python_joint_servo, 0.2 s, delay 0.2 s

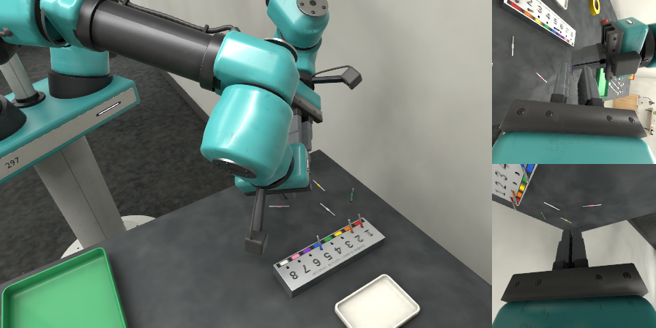R joints -13 69 44 13 66 71, 814 -10 98, -2 53 -85, -90 -38 -22, 2. L joints -5 54 72 57 36 -51, 795 54 134, 44 -75 -50, -33 -65 69, 17. Camera 995 -351 467, -46 62 -64, 83 56 -6
right.servo_j([-0.223, 1.199, 0.769, 0.229, 1.153, 1.241])
right.gripper.move(0.002)
left.servo_j([-0.084, 0.940, 1.249, 1.003, 0.625, -0.887])
left.gripper.move(0.017)

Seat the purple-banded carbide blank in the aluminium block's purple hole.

right.servo_j([-0.223, 1.196, 0.776, 0.233, 1.145, 1.251])
right.gripper.move(0.000)
left.servo_j([-0.090, 0.953, 1.236, 1.004, 0.623, -0.883])
